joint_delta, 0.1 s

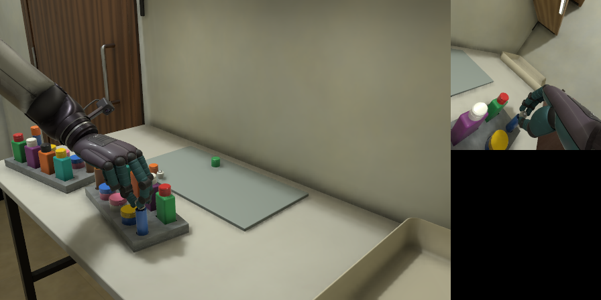R joints -59 18 -39 124 -53 65 133, 407 -41 86, 9 -35 -93, 19 -91 36, 9, tips 15 35 124, 23 59 125, 6 59 125, -10 42 56, -22 42 51. Torso joints 633. Base. Camera 32 -572 430, 70 61 -37, 66 -75 1

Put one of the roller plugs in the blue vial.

R502498503499508495496491t501511496i499493498m501494498r500499501l501500501 B500500500
